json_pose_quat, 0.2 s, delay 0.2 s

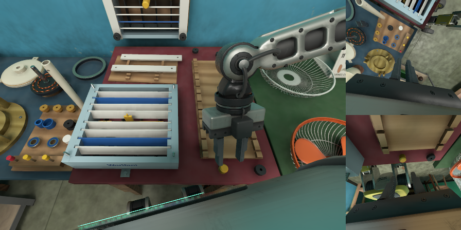R 184 -167 89, -56 3 -83, -3 -100 -2, 40. L 340 349 277, 0 0 -100, -100 0 0, 13. Base. Head -13 57. Camera 107 -16 438, 52 -12 -84, -23 -97 0
{"right": {"position": [0.184, -0.167, 0.089], "rotation": [0.013, -0.956, 0.013, 0.291], "gripper": 0.040}, "left": {"position": [0.340, 0.349, 0.277], "rotation": [0.001, -0.707, 0.708, 0.000], "gripper": 0.013}, "base": [0.000, 0.000, 0.000], "head": [-0.231, 1.002]}

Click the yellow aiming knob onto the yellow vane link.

{"right": {"position": [0.178, -0.172, 0.058], "rotation": [0.009, -0.955, 0.026, 0.296]}}
